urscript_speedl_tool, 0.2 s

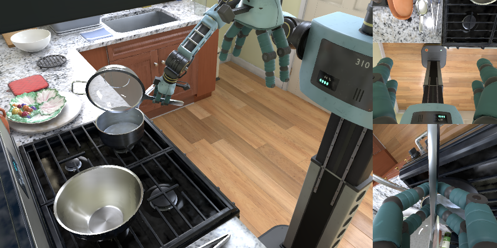R -114 690 1066, -37 90 25, 5 28 -96, 1, tips 19 -9 130, 19 8 130, -19 6 130, -19 -10 131. L 129 271 549, 0 100 0, -56 0 83, 112, tips 19 66 131, 19 -66 131, -19 -66 131, -19 66 131. Camera 874, 0 61 80, 100 0 0

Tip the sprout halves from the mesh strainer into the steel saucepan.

speedl(in_tool([0.001, 0.002, 0.001, 0.08, 0.00, -0.03]), a=5) # right
rq_move(255) # right
set_thumb([0.000, 0.000, 0.000]) # right
set_index([0.000, 0.000, 0.000]) # right
set_middle([0.000, 0.000, 0.000]) # right
set_ring([0.000, 0.000, 0.000]) # right
speedl(in_tool([0.000, 0.000, 0.000, 0.00, 0.00, 0.00]), a=5) # left
rq_move(0) # left
set_thumb([0.000, 0.000, 0.000]) # left
set_index([0.000, 0.000, 0.000]) # left
set_middle([0.000, 0.000, 0.000]) # left
set_ring([0.000, 0.000, 0.000]) # left
